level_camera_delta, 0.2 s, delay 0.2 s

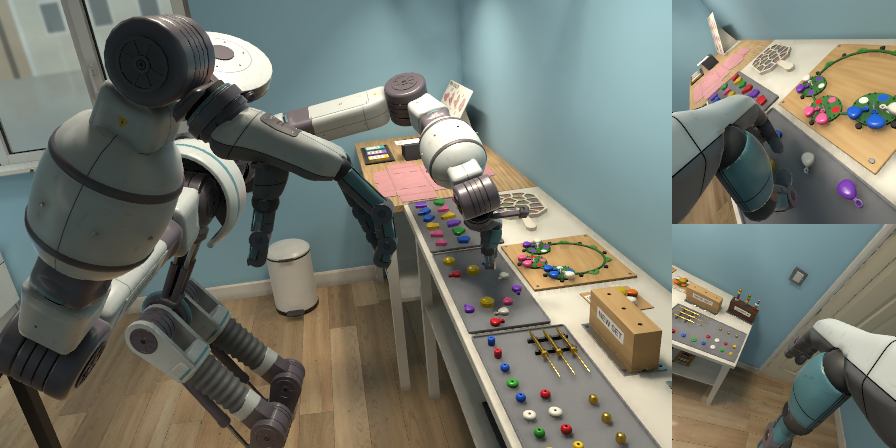R -54 246 543, 0 100 0, 99 0 -15, 119, tips 21 -14 152, 30 130 154, 6 130 155. L 306 644 1213, 0 100 1, -29 1 -96, 14, tips 24 -34 133, 26 -82 136, 8 -55 93. Camera 1546, -5 37 93, 99 13 0

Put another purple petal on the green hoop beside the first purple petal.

R499501499t500500500i500500500m500500500 L430500425500518501501t500500500i500500500m500500500
